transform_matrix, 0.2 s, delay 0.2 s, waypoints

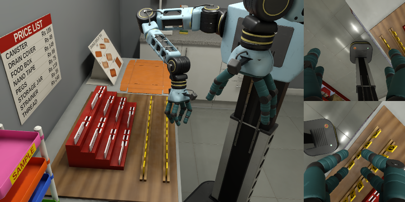R 350 -153 204, 15 23 -96, 98 -18 11, 20, tips 19 -17 131, 19 19 132, -19 19 132, -19 -19 132. L 539 134 491, 0 0 -100, 0 -100 0, 112, tips 19 66 131, 19 -66 131, -19 -66 131, -19 66 131. Base. Camera 1027 304 774, -64 -57 -51, -68 73 4
right matrix: 0.148 0.977 0.152 0.350 0.955 -0.181 0.235 -0.153 0.257 0.111 -0.960 0.204; gripper: 0.020; thumb: 0.019 -0.017 0.131; index: 0.019 0.019 0.132; middle: -0.019 0.019 0.132; ring: -0.019 -0.019 0.132
left matrix: 1.000 0.000 -0.002 0.539 0.000 -1.000 0.001 0.134 -0.002 -0.001 -1.000 0.491; gripper: 0.112; thumb: 0.019 0.066 0.131; index: 0.019 -0.066 0.131; middle: -0.019 -0.066 0.131; ring: -0.019 0.066 0.131
base: 0.000 0.000 0.000

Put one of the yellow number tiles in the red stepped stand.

right matrix: 0.347 0.917 0.199 0.351 0.887 -0.389 0.248 -0.166 0.305 0.090 -0.948 0.170; gripper: 0.011; thumb: 0.019 -0.010 0.129; index: 0.019 0.010 0.129; middle: -0.019 0.010 0.129; ring: -0.019 -0.010 0.129
left matrix: 1.000 0.000 0.000 0.539 0.000 -1.000 0.001 0.134 0.000 -0.001 -1.000 0.491
